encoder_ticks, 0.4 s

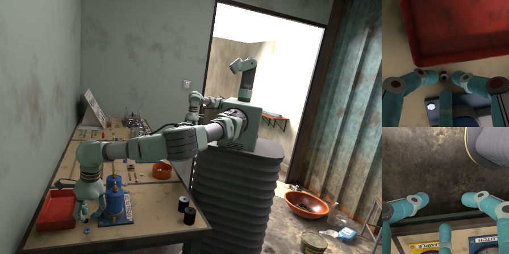R joints 78 68 -71 133 -130 122 115, 350 -310 132, 0 0 -100, 5 100 0, 50, tips 0 -33 147, 28 17 146, -28 16 146. L joints 94 78 -113 80 -104 77 -52, 441 574 29, 11 -7 -99, 85 -50 13, 22, tips 0 18 146, 17 -9 146, -17 -9 146. Torso joints 388. Base. Camera -29 1157 550, 24 -94 -24, -95 -28 13
2931,2825,1241,3563,565,3433,3359,50,0,-33,147,28,17,146,-28,16,146,3122,2932,765,2962,870,2924,1457,22,0,18,146,17,-9,146,-17,-9,146,388,0,0,2048

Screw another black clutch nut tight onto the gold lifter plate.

2944,2827,1232,3565,572,3431,3362,50,0,-33,146,28,16,146,-29,16,146,3188,2882,686,2938,832,3002,1459,23,0,19,147,17,-9,146,-17,-9,146,386,0,0,2048
